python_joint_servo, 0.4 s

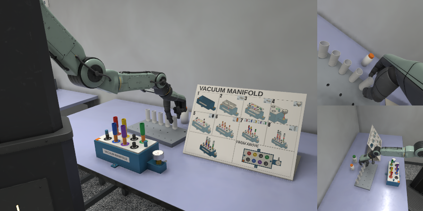R joints 65 31 49 2 -40 -3, 399 -635 79, 3 -6 -100, 45 -89 7, 21, tips 19 28 149, 20 85 150, 8 52 89, -13 48 80. Torso joints 806. Base. Camera -722 -107 545, 88 -35 -31, -39 -92 -6
arm.servo_j([1.139, 0.543, 0.864, 0.031, -0.692, -0.051])
arm.gripper.move(0.021)
arm.move_thumb(0.019, 0.028, 0.149)
arm.move_index(0.020, 0.085, 0.150)
arm.move_middle(0.008, 0.052, 0.089)
arm.move_ring(-0.013, 0.048, 0.080)
torso.move(0.806)
base.move(0.000, 0.000, 0.000)

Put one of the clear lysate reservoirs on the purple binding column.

arm.servo_j([1.139, 0.543, 0.862, 0.031, -0.691, -0.051])
arm.gripper.move(0.010)
arm.move_thumb(0.019, 0.034, 0.149)
arm.move_index(0.021, 0.075, 0.150)
arm.move_middle(0.008, 0.052, 0.090)
